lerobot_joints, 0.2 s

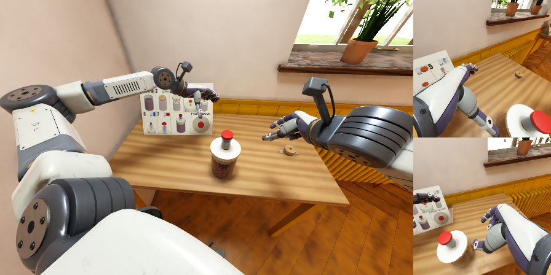R joints 85 28 -71 122 52 -75 110, 488 72 301, 3 65 -76, 100 -4 1, 32, tips 15 14 124, 15 79 125, 6 43 74, -10 40 66, -21 39 59. L joints 127 84 -124 108 106 -40 39, 542 330 260, 8 -63 -77, -99 -13 0, 96, tips 15 31 112, 21 -125 112, 4 -125 113, -12 -126 110, -29 -121 89. Torso joints 666. Base. Head 36 44. Camera 117 47 582, 58 42 -70, 58 -81 0
{"right_j1.pos": 85.3, "right_j2.pos": 28.0, "right_j3.pos": -71.2, "right_j4.pos": 122.0, "right_j5.pos": 52.1, "right_j6.pos": -74.8, "right_j7.pos": 109.6, "right_grip.pos": 33, "right_thumb_x.pos": 14.8, "right_thumb_y.pos": 14.4, "right_thumb_z.pos": 124.2, "right_index_x.pos": 15.3, "right_index_y.pos": 78.7, "right_index_z.pos": 125.4, "right_middle_x.pos": 6.0, "right_middle_y.pos": 43.5, "right_middle_z.pos": 74.2, "right_ring_x.pos": -9.9, "right_ring_y.pos": 40.1, "right_ring_z.pos": 65.8, "right_little_x.pos": -21.4, "right_little_y.pos": 38.9, "right_little_z.pos": 59.5, "left_j1.pos": 126.7, "left_j2.pos": 83.8, "left_j3.pos": -123.7, "left_j4.pos": 108.3, "left_j5.pos": 105.9, "left_j6.pos": -40.3, "left_j7.pos": 39.5, "left_grip.pos": 100, "left_thumb_x.pos": 15.0, "left_thumb_y.pos": 31.3, "left_thumb_z.pos": 111.8, "left_index_x.pos": 21.2, "left_index_y.pos": -124.6, "left_index_z.pos": 111.7, "left_middle_x.pos": 3.9, "left_middle_y.pos": -124.7, "left_middle_z.pos": 113.1, "left_ring_x.pos": -12.0, "left_ring_y.pos": -125.6, "left_ring_z.pos": 109.6, "left_little_x.pos": -29.5, "left_little_y.pos": -120.7, "left_little_z.pos": 88.6, "t1.pos": 666.5, "forward.pos": 0.0, "left.pos": 0.0, "turn_left.pos": 0.0, "pan.pos": 35.6, "tilt.pos": 44.1}

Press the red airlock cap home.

{"right_j1.pos": 85.0, "right_j2.pos": 30.8, "right_j3.pos": -70.1, "right_j4.pos": 123.2, "right_j5.pos": 53.9, "right_j6.pos": -74.3, "right_j7.pos": 107.9, "right_grip.pos": 33, "right_thumb_x.pos": 15.4, "right_thumb_y.pos": 14.2, "right_thumb_z.pos": 124.2, "right_index_x.pos": 15.3, "right_index_y.pos": 78.3, "right_index_z.pos": 125.4, "right_middle_x.pos": 6.0, "right_middle_y.pos": 43.3, "right_middle_z.pos": 73.9, "right_ring_x.pos": -10.0, "right_ring_y.pos": 40.8, "right_ring_z.pos": 65.2, "right_little_x.pos": -21.2, "right_little_y.pos": 38.9, "right_little_z.pos": 59.5, "left_j1.pos": 126.7, "left_j2.pos": 83.7, "left_j3.pos": -123.7, "left_j4.pos": 108.1, "left_j5.pos": 106.1, "left_j6.pos": -40.3, "left_j7.pos": 39.3, "left_grip.pos": 100, "left_thumb_x.pos": 15.0, "left_thumb_y.pos": 31.7, "left_thumb_z.pos": 111.6, "left_index_x.pos": 21.0, "left_index_y.pos": -124.8, "left_index_z.pos": 111.5, "left_middle_x.pos": 3.8, "left_middle_y.pos": -124.9, "left_middle_z.pos": 113.1, "left_ring_x.pos": -12.0, "left_ring_y.pos": -125.7, "left_ring_z.pos": 109.1, "left_little_x.pos": -29.4, "left_little_y.pos": -120.8, "left_little_z.pos": 88.6, "t1.pos": 666.3, "forward.pos": 0.2, "left.pos": 0.0, "turn_left.pos": 0.0, "pan.pos": 35.4, "tilt.pos": 44.0}
